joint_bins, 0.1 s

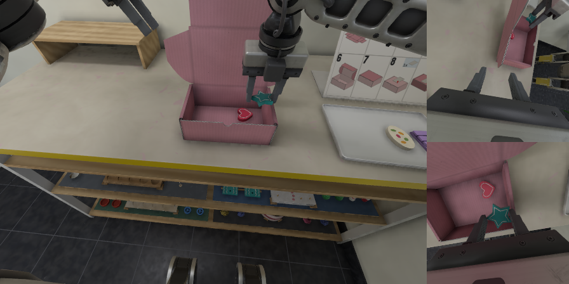R joints 96 26 -84 93 -91 95 -113, 478 -78 120, 14 0 -99, 1 -100 1, 49. L joints 104 15 -83 10 118 -108 -81, 599 209 225, -5 -57 -82, -100 -3 9, 50. Torso joints 351. Base. Head 5 50. Camera 117 7 370, 64 6 -77, 9 -100 0

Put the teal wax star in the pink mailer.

125 125 126 127 125 125 130 108 128 128 128 129 128 128 129 116 128 128 128 128 128 128
